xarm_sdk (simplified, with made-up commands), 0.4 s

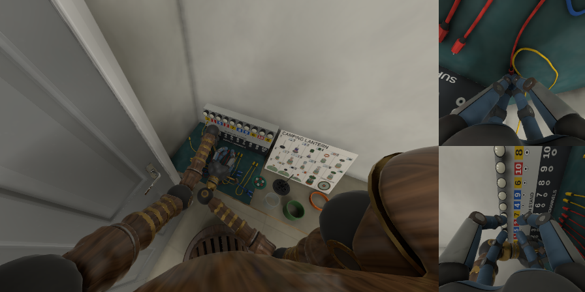R 560 -153 215, 80 -59 0, 42 57 -71, 36, tips 0 -28 179, 27 0 179, 0 28 179, -28 0 179. L 780 -51 30, 36 10 -93, -82 51 -27, 0, tips 0 10 182, 9 -1 184, -1 -8 183, -9 1 183. Base. Head -10 54. Camera 107 -14 945, 57 -11 -81, -18 -98 0
right.set_servo_cartesian([560.2, -153.4, 215.0, -90.0, 45.0, -126.5])
right.set_gripper_position(157)
right.move_thumb(0.0, -27.9, 178.8)
right.move_index(27.4, 0.2, 178.6)
right.move_middle(-0.4, 27.7, 179.0)
right.move_ring(-27.6, -0.2, 178.7)
left.set_servo_cartesian([780.1, -50.8, 30.2, -163.9, 15.5, -117.6])
left.set_gripper_position(0)
left.move_thumb(0.0, 9.8, 182.3)
left.move_index(9.4, -1.3, 183.5)
left.move_middle(-0.7, -8.4, 183.0)
left.move_ring(-8.9, 0.9, 183.3)
base.move(0.0, 0.0, 0.0)
head.move(-10.5, 54.3)

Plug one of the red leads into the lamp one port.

right.set_servo_cartesian([560.1, -152.7, 215.4, -89.9, 45.0, -126.4])
right.set_gripper_position(156)
right.move_index(27.5, 0.2, 178.6)
right.move_middle(-0.4, 27.9, 178.9)
right.move_ring(-27.7, -0.2, 178.7)
left.set_servo_cartesian([780.4, -51.1, 43.6, -163.8, 15.5, -117.5])
left.move_thumb(0.0, -30.8, 152.6)
left.move_index(-46.5, 0.2, 138.0)
left.move_middle(0.1, 48.6, 136.9)
left.move_ring(48.3, 0.4, 136.6)
head.move(-10.4, 54.2)
